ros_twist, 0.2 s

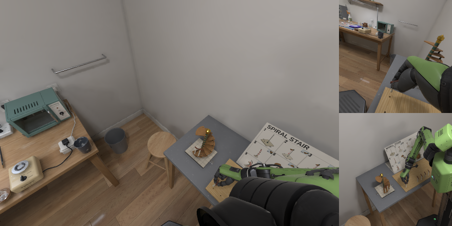R 201 -352 106, -2 36 -93, 97 23 7, 0, tips 15 40 124, 17 56 126, 6 44 65, -10 41 58. Base. Head -29 46. Camera 121 -39 824, 61 -33 -72, -48 -88 0

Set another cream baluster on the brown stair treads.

twist: {linear: {x: 0.002, y: 0.005, z: 0.110}, angular: {x: 0.03, y: 0.03, z: 0.04}}
gripper: {position: 0.000}
thumb: {thumb_x: 0.000, thumb_y: 0.000, thumb_z: 0.000}
index: {index_x: 0.000, index_y: 0.000, index_z: 0.000}
middle: {middle_x: 0.000, middle_y: 0.000, middle_z: 0.000}
ring: {ring_x: 0.000, ring_y: 0.000, ring_z: 0.000}
cmd_vel: {linear: {x: 0.000, y: 0.000}, angular: {z: 0.00}}
head: {pan: 0.00, tilt: 0.00}
